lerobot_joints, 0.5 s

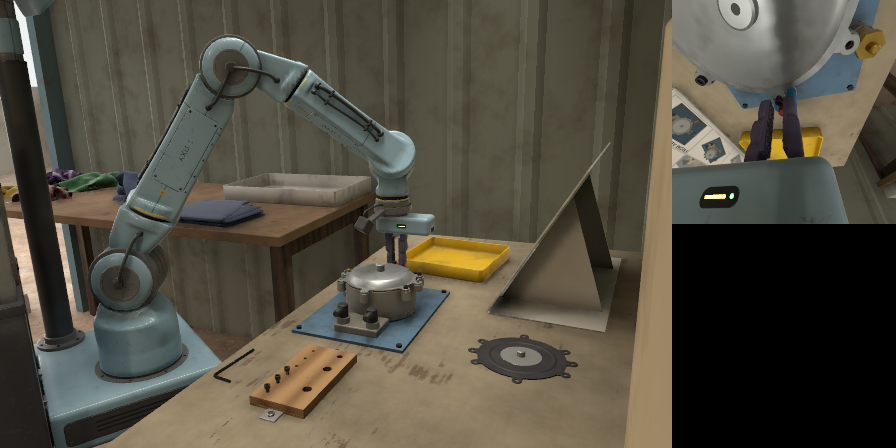R joints 28 26 6 103 -19 60 -67, 510 -193 84, 0 0 -100, -51 86 0, 12. Torso joints 389. Base. Camera -103 -985 405, 51 83 -24, 85 -53 -4
{"j1.pos": 27.6, "j2.pos": 26.1, "j3.pos": 5.8, "j4.pos": 102.7, "j5.pos": -19.4, "j6.pos": 60.0, "j7.pos": -66.8, "grip.pos": 17, "t1.pos": 389.0, "forward.pos": 0.0, "left.pos": 0.0, "turn_left.pos": 0.0}

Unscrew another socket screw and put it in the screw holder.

{"j1.pos": 26.9, "j2.pos": 24.1, "j3.pos": 6.0, "j4.pos": 106.1, "j5.pos": -18.8, "j6.pos": 58.1, "j7.pos": -65.4, "grip.pos": 17, "t1.pos": 389.0, "forward.pos": 0.0, "left.pos": -0.1, "turn_left.pos": 0.0}
